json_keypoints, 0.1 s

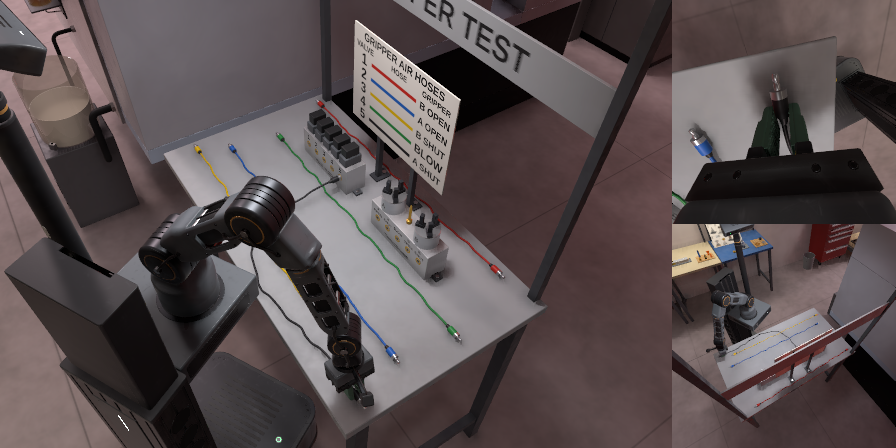R 80 -422 28, -9 -16 -98, -87 49 -1, 15. Base. Camera -436 -671 1227, 58 33 -75, 49 -87 0
{"arm": {"points": [89.7, -402.0, 146.3, 95.0, -430.2, 28.4, 64.0, -413.0, 28.2]}, "base": [0.0, 0.0, 0.000]}

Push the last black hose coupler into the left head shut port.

{"arm": {"points": [115.0, -405.5, 176.9, 115.8, -429.9, 59.0, 97.3, -421.2, 58.8]}, "base": [-0.1, 0.0, 0.000]}
